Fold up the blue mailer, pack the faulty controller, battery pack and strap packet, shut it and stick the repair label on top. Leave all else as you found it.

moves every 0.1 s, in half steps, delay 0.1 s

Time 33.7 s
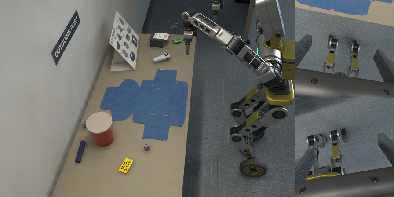C547 R571776679500600500515500599110e644729705 L524767595500600500515500599110e581732553

B567503554
B564503552
R500500500 B558503548
B552503542
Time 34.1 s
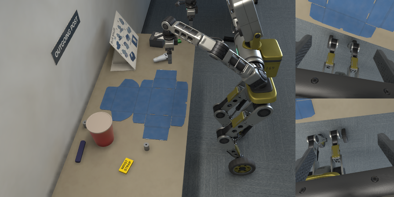C547 R533776668500600500500500600110e600729704 L499767578500600500500500600110e562732544

B543502535
B534501527
B523500518
B511500509
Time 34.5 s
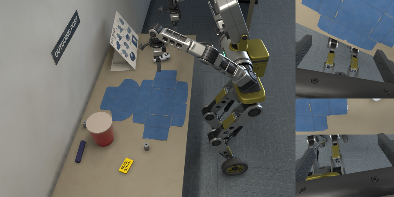C547 R515776660500600500493500600110e576729700 L488767568500600500493500600110e551732538

R503498503 L503498503
hold
hold
hold
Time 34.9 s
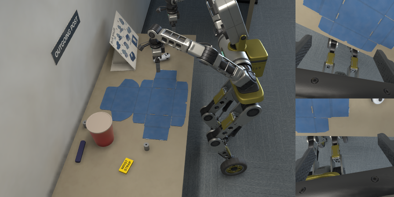C547 R516776660500600500493500600110e575729700 L488767568500600500493500600110e551732538

hold
hold
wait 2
R499500503499504503500
R499500507498508505500
